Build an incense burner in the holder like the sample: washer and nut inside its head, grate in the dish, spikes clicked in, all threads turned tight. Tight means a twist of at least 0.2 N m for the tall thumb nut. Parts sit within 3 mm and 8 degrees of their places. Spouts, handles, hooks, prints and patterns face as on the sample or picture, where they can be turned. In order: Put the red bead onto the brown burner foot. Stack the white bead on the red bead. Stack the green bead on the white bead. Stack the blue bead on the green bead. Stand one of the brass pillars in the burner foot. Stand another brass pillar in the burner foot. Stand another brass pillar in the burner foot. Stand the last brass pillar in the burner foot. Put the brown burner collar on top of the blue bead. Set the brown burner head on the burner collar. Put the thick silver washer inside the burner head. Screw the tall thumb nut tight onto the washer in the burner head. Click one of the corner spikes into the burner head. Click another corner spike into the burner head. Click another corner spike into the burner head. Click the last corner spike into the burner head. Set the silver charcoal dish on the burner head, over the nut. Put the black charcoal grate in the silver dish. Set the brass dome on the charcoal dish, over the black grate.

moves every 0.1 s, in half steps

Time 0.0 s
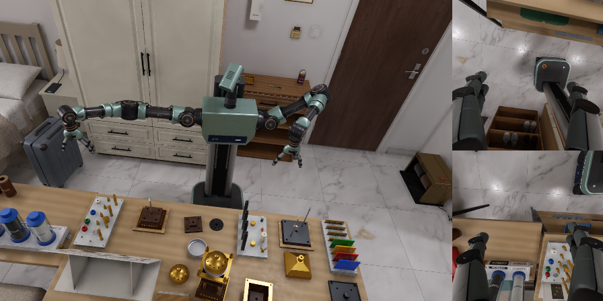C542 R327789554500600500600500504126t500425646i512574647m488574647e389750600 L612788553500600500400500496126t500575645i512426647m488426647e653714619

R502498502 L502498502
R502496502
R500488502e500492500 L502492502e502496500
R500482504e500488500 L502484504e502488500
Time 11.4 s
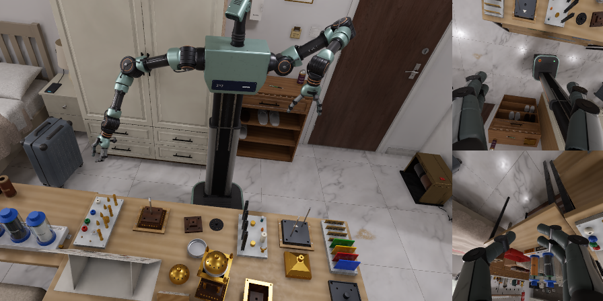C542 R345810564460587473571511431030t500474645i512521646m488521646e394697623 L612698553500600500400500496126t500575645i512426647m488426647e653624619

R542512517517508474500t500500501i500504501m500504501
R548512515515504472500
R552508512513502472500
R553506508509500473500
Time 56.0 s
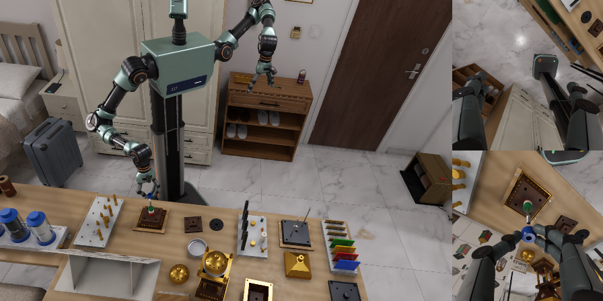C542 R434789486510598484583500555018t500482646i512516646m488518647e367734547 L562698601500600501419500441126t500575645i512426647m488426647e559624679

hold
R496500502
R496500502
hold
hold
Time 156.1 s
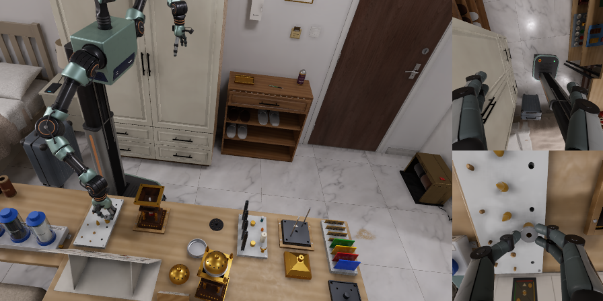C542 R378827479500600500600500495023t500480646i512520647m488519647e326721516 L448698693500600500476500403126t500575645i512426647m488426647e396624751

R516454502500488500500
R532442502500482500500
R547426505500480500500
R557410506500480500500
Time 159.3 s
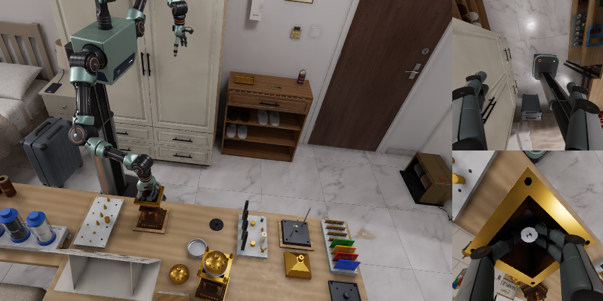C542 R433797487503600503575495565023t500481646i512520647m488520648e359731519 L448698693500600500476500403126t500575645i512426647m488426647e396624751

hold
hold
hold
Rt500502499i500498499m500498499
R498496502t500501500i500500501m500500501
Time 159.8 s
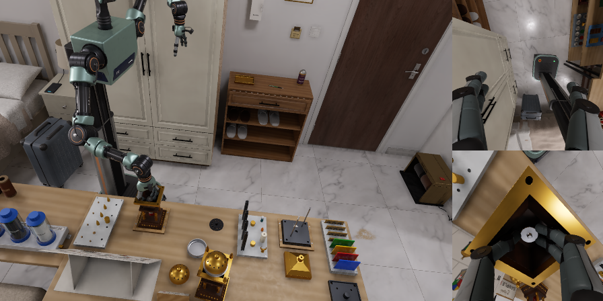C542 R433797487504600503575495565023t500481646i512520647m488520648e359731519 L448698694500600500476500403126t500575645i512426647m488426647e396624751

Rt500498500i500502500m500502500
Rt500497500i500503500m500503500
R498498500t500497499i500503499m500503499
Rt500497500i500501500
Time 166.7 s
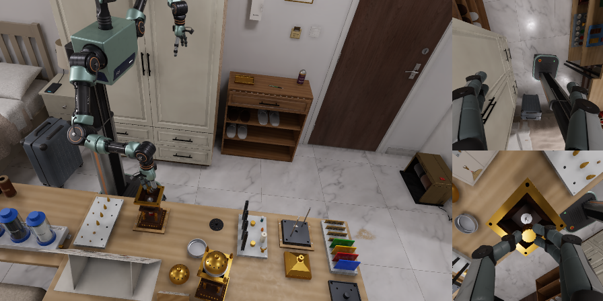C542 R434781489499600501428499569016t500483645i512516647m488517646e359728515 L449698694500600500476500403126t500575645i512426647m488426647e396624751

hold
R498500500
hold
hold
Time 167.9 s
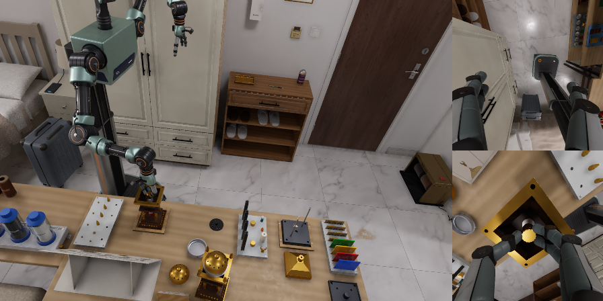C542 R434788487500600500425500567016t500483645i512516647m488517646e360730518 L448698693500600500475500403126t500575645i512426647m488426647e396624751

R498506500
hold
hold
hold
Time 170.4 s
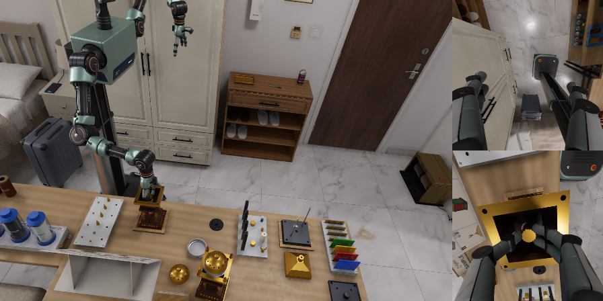C542 R433792487499600500529500596016t500483646i512516647m488517646e360731519 L448698694500600500476500403126t500575645i512426647m488426647e396624751

R500498500500610498500
R498498502500606498500
R498498502500606498500
R500498500500606500500
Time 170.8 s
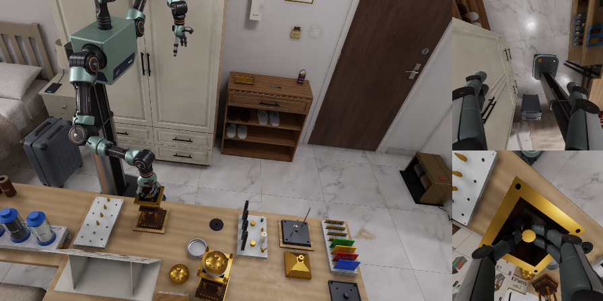C542 R433792488500600500588500547016t500483646i512516647m488517646e360731519 L448698694500600500476500403126t500575645i512426647m488426647e396624751

R500498500500606500500
R498498502500606498500
R498498502498606498500
R500498500500606500500
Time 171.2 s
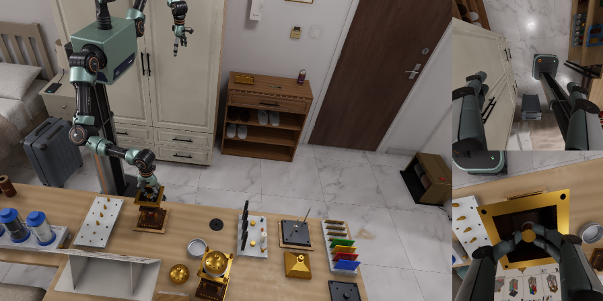C542 R433792488500600499596500471016t500483646i512515646m488517646e359731519 L448698694500600500476500403126t500575645i512426647m488426647e396624751

R500498500500606500500
R500498502500606498500
R500498502500608498500
R498498500500608500500
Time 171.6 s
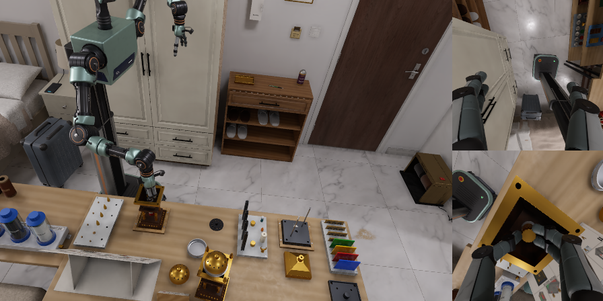C542 R433792488500600500547500412016t500483646i512515646m488517646e360731519 L448698694500600500476500403126t500575645i512426647m488426647e396624751

R500498500500606500500
R500498500500606500500
R498498500500606498500
R498498500500608498500
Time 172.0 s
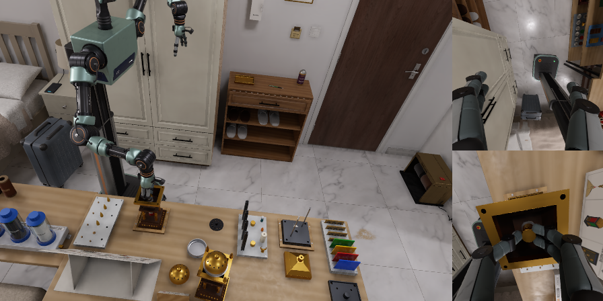C542 R434792488500600500471500404016t500483646i512515646m488517646e360731519 L448698694500600500476500403126t500575645i512426647m488426647e396624751

R500498500500608500500
R500498500500606500500
R500498502500604500500
R498498500500606500500
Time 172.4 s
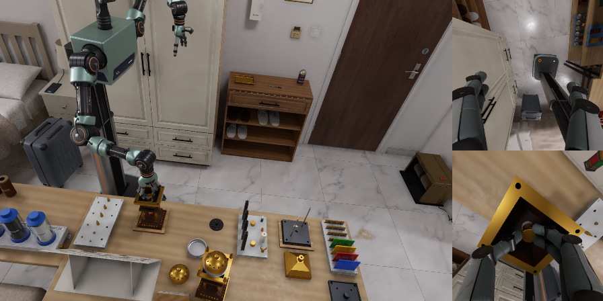C542 R434792488500600500412500452016t500483646i512516647m488517646e361731519 L448698693500600500475500403126t500575645i512426647m488426647e396624751

R498498500500608500500
R498498500498600500500
R498498502498562500500
R498498502500522498500
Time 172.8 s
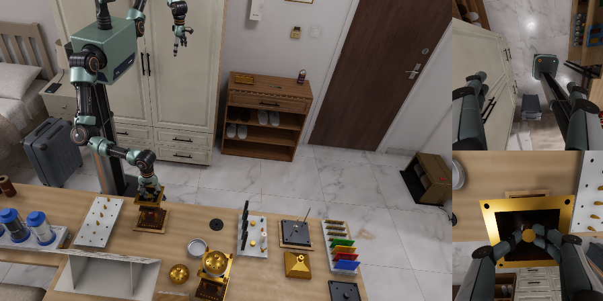C542 R434792488500600499400500508016t500483646i512516647m488517646e361731519 L448698693500600500476500403126t500575645i512426647m488426647e396624751

hold
R500498502500500500500
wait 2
Rt500507497i500495498m500494498
R498496502t500502499i500498499m500498499
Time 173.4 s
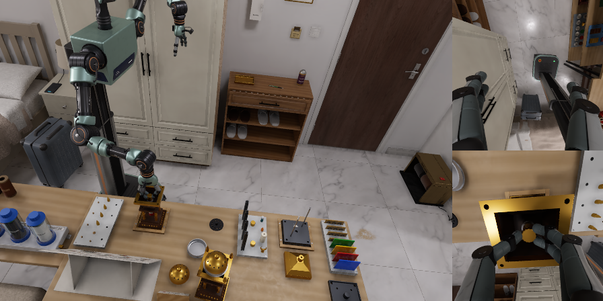C542 R434792488500600499400500508017t500483645i512516647m488517646e361731519 L448698693500600500476500403126t500575645i512426647m488426647e396624751

R498492502t500499500i500501500m500501500
R498488502500494500500t500498500i500502500m500502500
R498490502500458500500t500497500i500503500m500503500
R498494502500418500500t500497500
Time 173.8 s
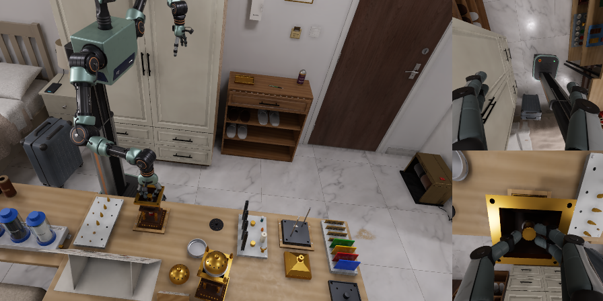C542 R434790488500600500401500487022t500480646i512519647m488520646e360731519 L448698693500600500476500403126t500575645i512426647m488426647e396624751

R498496502500400500500m500501500
R498498502500398500500i500501500
R496498502500394500500t500499500i500501500
R496500502500396500500
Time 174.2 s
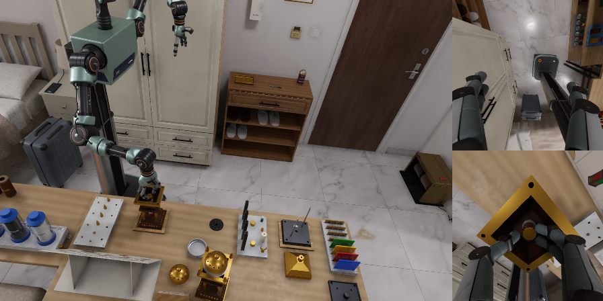C542 R434790488500600500437500422025t500478646i512520647m488520646e360731519 L448698694500600500476500403126t500575645i512426647m488426647e396624751

R496498500500396500500
R496498500500396502500
R496498500500396502500
R496498502500396500500
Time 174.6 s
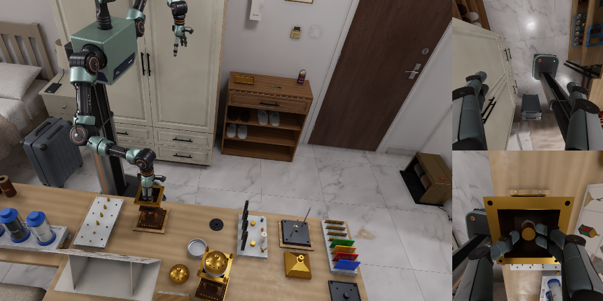C542 R433790488499600500508500400025t500478646i512521647m488520646e360731519 L448698694500600500476500403126t500575645i512426647m488426647e396624751

R496498500500396500500
R496498500500398500500
R496498500500396500500
R496498498500396500500
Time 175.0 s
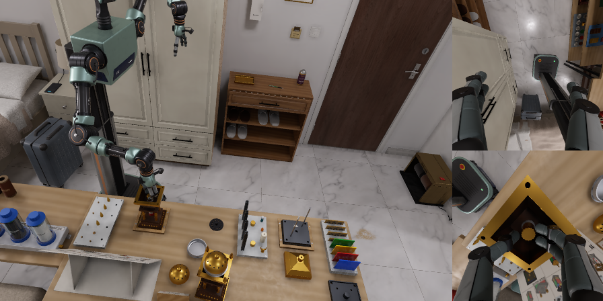C542 R433790488500600499575500433025t500478646i512521647m488520646e359731518 L448698693500600500476500403126t500575645i512426647m488426647e396624751

R496498498500396500500
R498498500500396502500
R498498500500396502500
R498498500500396500500
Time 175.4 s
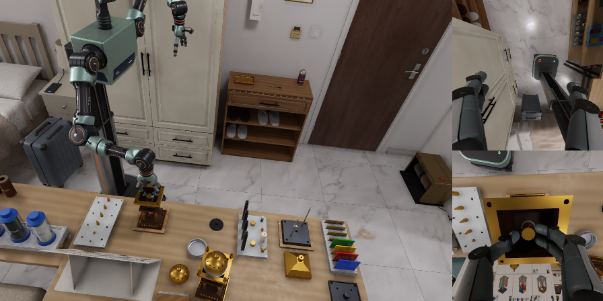C542 R433790488500600500600500504025t500478646i512521647m488520646e360731518 L448698694500600500476500403126t500575645i512426647m488426647e396624751

R498498498500396500500
R498498498500396500500
R500498498500396500500
R500498500500396500500
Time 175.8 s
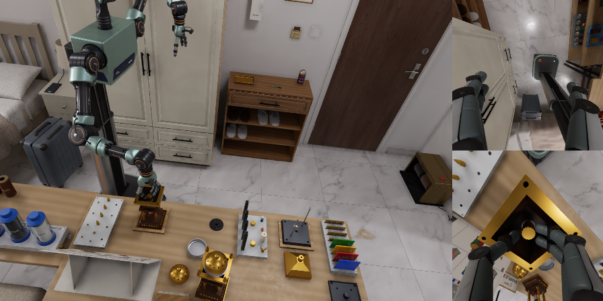C542 R433790487500600500569500572025t500478646i512521647m488520646e359730518 L448698694500600500476500403126t500575645i512426647m488426647e396624751

R500498500500396500500
R500498500500396500500
R500498500500396500500
R500498502500396500500
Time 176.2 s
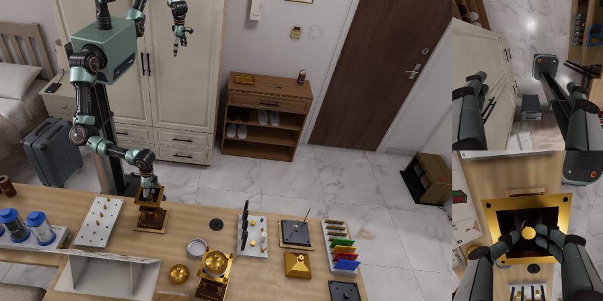C542 R434790487500600500499500600025t500478646i512521647m488520646e360730518 L448698694500600500476500403126t500575645i512426647m488426647e396624751

R498498502498398500500
R498498502498398500500
R500498502500396502500
R500498502500404502500
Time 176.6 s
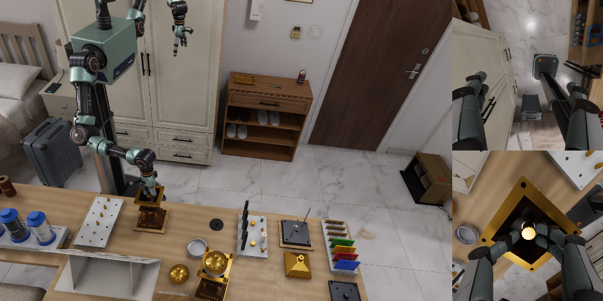C542 R434790488499600500431500572025t500478646i512521647m488520646e360731519 L448698694500600500476500403126t500575645i512426647m488426647e396624751

R500502500500440500500
R498506500
R498504500500496500500
hold
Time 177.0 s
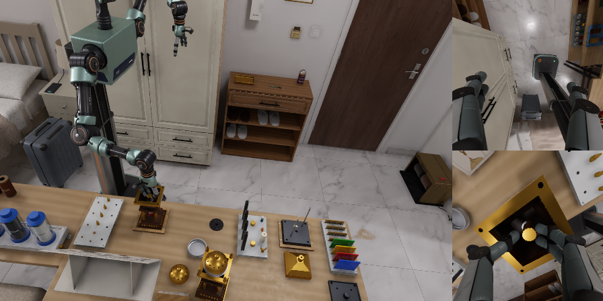C542 R434791487499600500419500558025t500478646i512521647m488520646e361731519 L448698694500600500476500403126t500575645i512426647m488426647e396624751

hold
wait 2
Rt500505500i500495500m500496500
R496500500500508498500
R496500500500542498500m500496501
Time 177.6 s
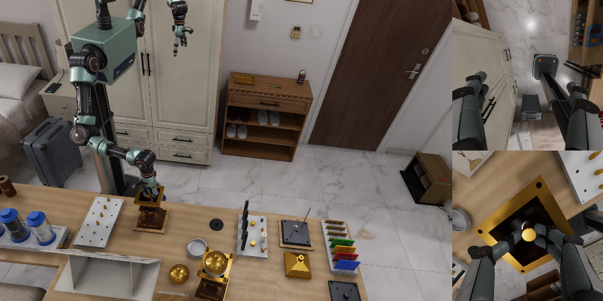C542 R434792487500600500422500563019t500482646i512518647m488518646e361731519 L448698694500600500476500403126t500575645i512426647m488426647e396624751

R498500500500580500500t500507497i500494497m500496498
R498498500500600500500t500514494i500490496m500490496
R498498500500604500500t500515493m500490495
R496498500500604498500t500515493i500489496m500489496
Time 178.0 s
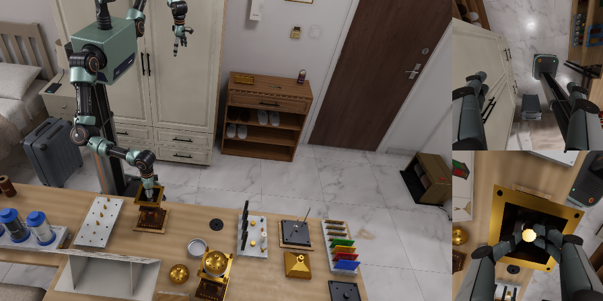C542 R433792487499600500483500599016t500484645i512516646m488517646e361731519 L448698693500600500476500403126t500575645i512426647m488426647e396624751

R496496500500602498500t500517492i500487495m500487495
R496496502500604500500t500513494i500490496m500491496
R496496502500604500500i500489496m500490496
R498496502500606500500t500514494
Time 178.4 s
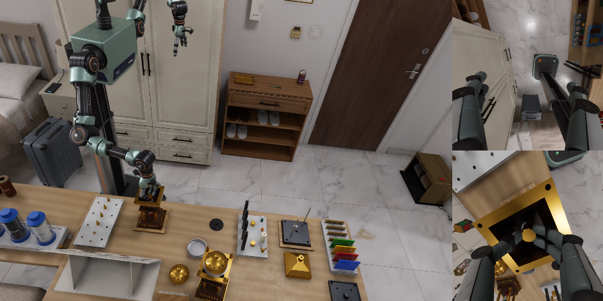C542 R433792487500600500556500583016t500483645i512516646m488516645e360731519 L448698693500600500476500403126t500575645i512426647m488426647e396624751

R498496502500604498500t500516493i500488496m500489496
R498496502498604498500
R498496502500602500500t500519491i500486494m500487495
R498496504500604500500t500516493i500488496m500489496
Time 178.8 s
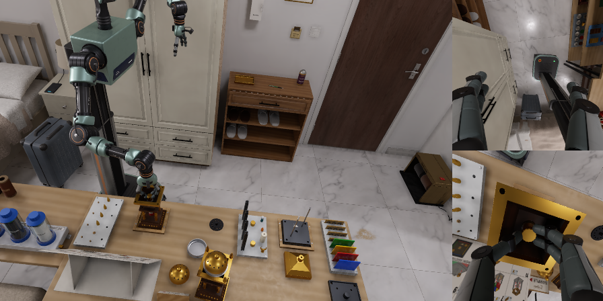C542 R433792488500600500598500520015t500484645i512516646m488516645e360731519 L448698693500600500475500403126t500575645i512426647m488426647e396624751

R498496504500604498500
R500496504500604498500
R500496502500604500500t500518492i500487495m500487495
R500496502500604500500t500520490i500485494m500485494
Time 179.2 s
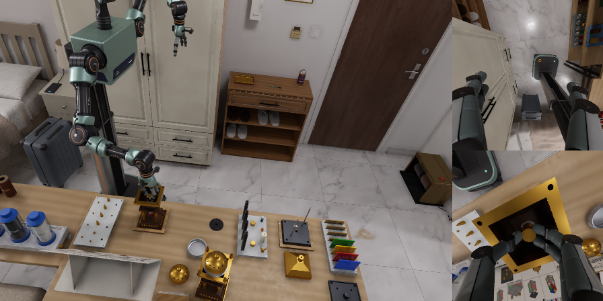C542 R433792488500600500585500447015t500484645i512516646m488516645e360731519 L448698693500600500476500403126t500575645i512426647m488426647e396624751

R500496502500604500500t500522489i500483493m500484494
R500496502500604498500
R500496502498604498500i500484493
R502496502498604500500
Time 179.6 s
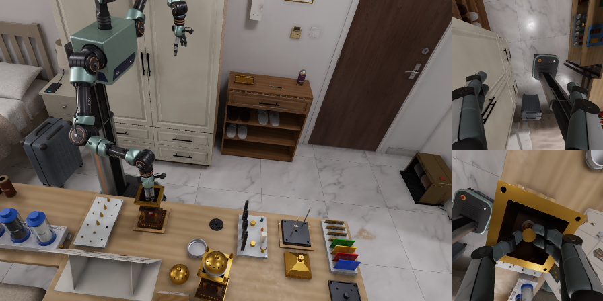C542 R433792488500600499524499403015t500484644i512516646m488516646e359731519 L448698693500600500476500403126t500575645i512426647m488426647e396624751

R502496502500604500500
R502496500500602498500
R502496500500606498500t500520490i500485494m500485494
R500496500500604500500
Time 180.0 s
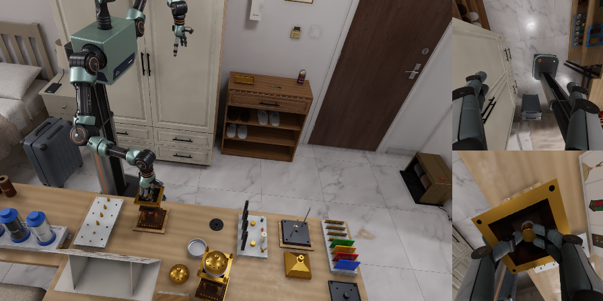C542 R433792488500600500450500413015t500484644i512516646m488516646e360731519 L448698694500600500476500403126t500575645i512426647m488426647e396624751

R500496500500602500500
R500496500500604498500t500518492i500487495m500487495
R500496498500604498500t500514494i500490496m500490496
R500496498500604500500t500516493i500488495m500488495
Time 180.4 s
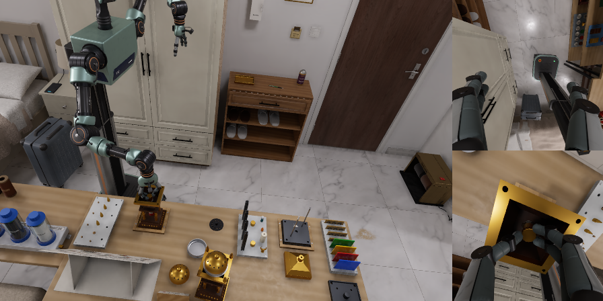C542 R434792488500600500404500471016t500484644i512516646m488516646e360731519 L448698693500600500476500403126t500575645i512426647m488426647e396624751

R500496498500596500500t500519491i500486494m500486494
R498496500500562500500t500522489i500483493m500483493
R498496500500522500500t500519491i500485494m500485494
Rt500518491i500486494m500486494
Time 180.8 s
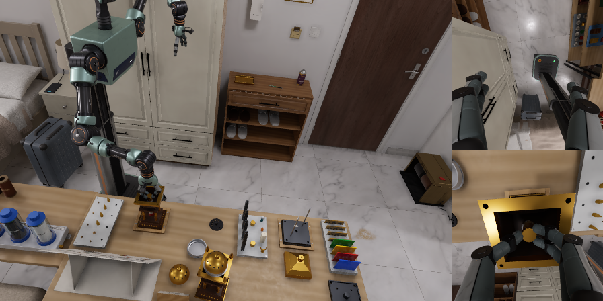C542 R434792488500600500400500509015t500484644i512516646m488516646e361731519 L448698693500600500476500403126t500575645i512426647m488426647e396624751

Rt500514494i500489496m500489496
Rt500511496i500491497m500491497
Rt500504499i500497499m500497499
R498494500t500499500i500501500m500501500
R498490500t500498500i500502500m500502500
R498486500500492500500i500502500
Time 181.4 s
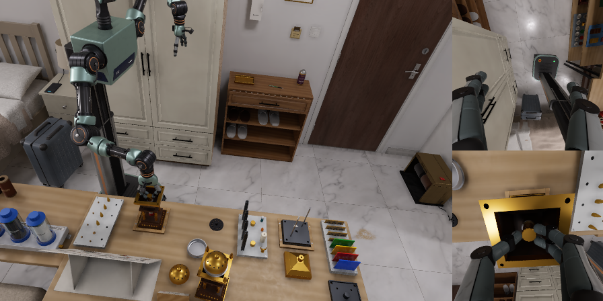C542 R434791488500600500400500508020t500482645i512518646m488519646e361731519 L448698693500600500475500403126t500575645i512426647m488426647e396624751

R498490502500454500500
R498496504500414500500t500499500
R496498504500394500500t500498500i500501500m500501500
R496498502500392500500t500498500i500501500
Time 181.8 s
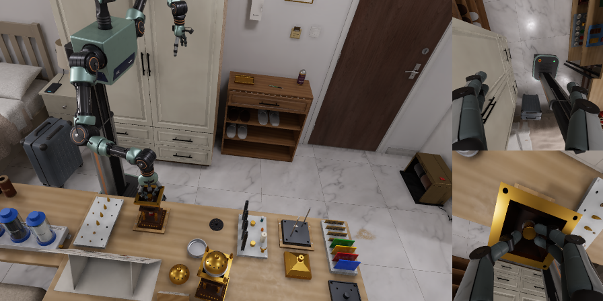C542 R434790488500600500409500458021t500481645i512519646m488519646e361731519 L448698694500600500476500403126t500575645i512426647m488426647e396624751

R496498500500388500500t500498500i500501500m500502500
R496500502500390500500i500501500
R496498502500388500500
R496498500500390500500
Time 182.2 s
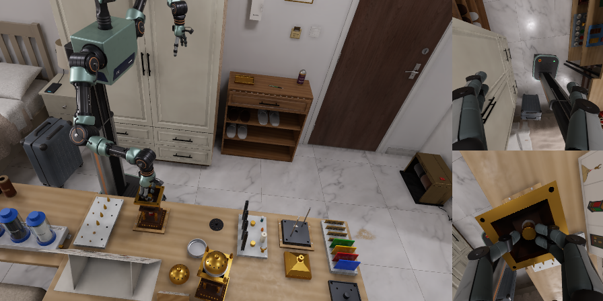C542 R434790488500600500469500405025t500479645i512520646m488520646e360731519 L448698693500600500476500403126t500575645i512426647m488426647e396624751

R496498500500388500500
R496498500500388500500
R496498500500388500500
R496498500500390502500
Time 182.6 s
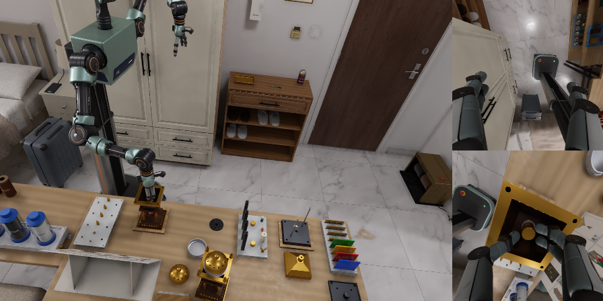C542 R433790488500600500548500412025t500479645i512520646m488521646e359731518 L448698694500600500476500403126t500575645i512426647m488426647e396624751

R496498500500388502500
R498498498500388500500
R498498498500390500500
R496498498500388500500
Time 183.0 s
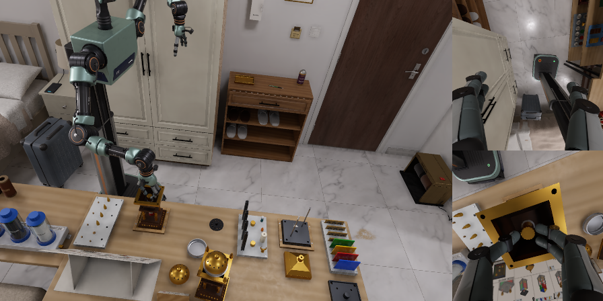C542 R433790488500600500597500476025t500479645i512520646m488521646e359730518 L448698694500600500476500403126t500575645i512426647m488426647e396624751

R498498500500388500500
R498498498500390500500
R498498500500392500500
R500498500500390500500
